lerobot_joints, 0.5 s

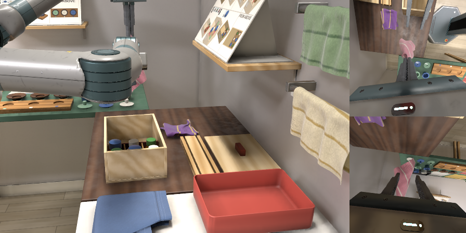R joints 89 26 -90 111 -90 30 -2, 551 157 221, 6 86 -50, -100 7 0, 56. L joints 125 46 -102 98 115 -100 -25, 572 292 351, 0 0 -100, -97 -23 0, 2. Torso joints 630. Base. Camera 476 -1122 532, 18 92 -35, 98 -19 0
{"right_j1.pos": 88.6, "right_j2.pos": 26.1, "right_j3.pos": -90.0, "right_j4.pos": 111.2, "right_j5.pos": -90.3, "right_j6.pos": 30.1, "right_j7.pos": -1.7, "right_grip.pos": 44, "left_j1.pos": 124.8, "left_j2.pos": 46.4, "left_j3.pos": -102.4, "left_j4.pos": 97.9, "left_j5.pos": 114.8, "left_j6.pos": -99.8, "left_j7.pos": -25.5, "left_grip.pos": 2, "t1.pos": 629.7, "forward.pos": 0.0, "left.pos": 0.0, "turn_left.pos": 0.0}

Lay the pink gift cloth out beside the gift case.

{"right_j1.pos": 88.4, "right_j2.pos": 25.2, "right_j3.pos": -90.2, "right_j4.pos": 115.7, "right_j5.pos": -108.2, "right_j6.pos": 32.1, "right_j7.pos": 19.0, "right_grip.pos": 41, "left_j1.pos": 128.3, "left_j2.pos": 45.7, "left_j3.pos": -108.0, "left_j4.pos": 97.7, "left_j5.pos": 117.0, "left_j6.pos": -97.0, "left_j7.pos": 17.8, "left_grip.pos": 2, "t1.pos": 629.8, "forward.pos": 0.0, "left.pos": 0.0, "turn_left.pos": 0.0}
